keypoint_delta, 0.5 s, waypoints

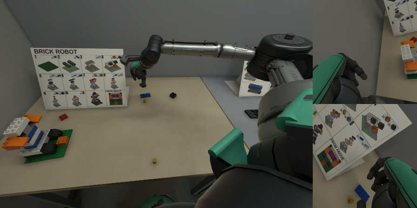R -72 336 486, 0 100 -1, -59 1 81, 28, tips 16 17 107, 16 76 107, 6 44 74, -10 40 66, -21 39 59. L -478 191 70, 1 100 0, 63 -1 -78, 21, tips 15 -21 124, 15 -72 125, 7 -43 74, -10 -40 66, -22 -39 60. Base. Head -34 40. Camera 489, 3 69 72, 100 -5 0

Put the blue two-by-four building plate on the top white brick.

R526595587483501500511500505t500500500i500500500m500500500l500500499 L500500500502501497497501504t500500500i500500500m500500500r500500500l500500500 B500500500 E501500
